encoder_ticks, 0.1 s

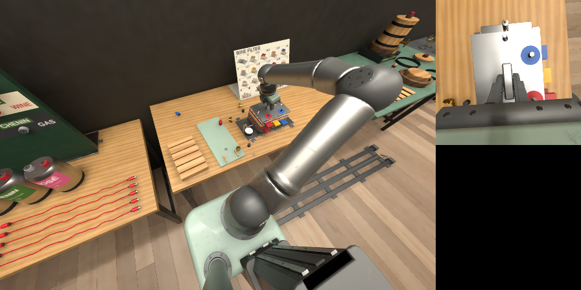R joints -98 -45 -116 104 -73 64 -78, 443 -396 135, 0 -41 -91, -100 0 0, 16. Torso joints 497. Base. Camera -2 121 676, 51 -23 -83, -41 -91 0
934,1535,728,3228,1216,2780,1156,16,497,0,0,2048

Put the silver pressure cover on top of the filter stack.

937,1532,737,3217,1234,2791,1139,0,497,0,0,2048
